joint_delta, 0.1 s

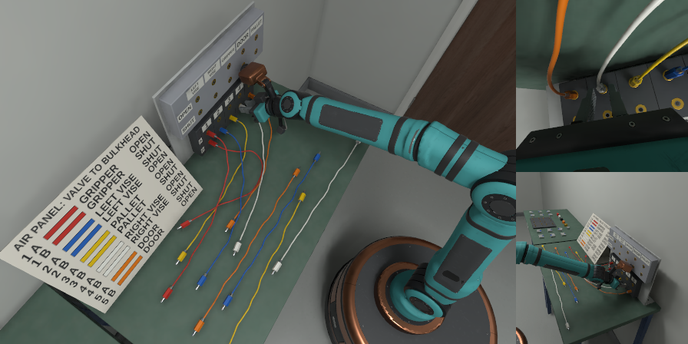R joints 5 9 104 38 13 -43, 904 -39 57, 83 7 -56, -9 100 0, 24. Camera 429 518 897, 29 -39 -87, -78 -62 2

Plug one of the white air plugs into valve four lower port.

R500498501508499493505
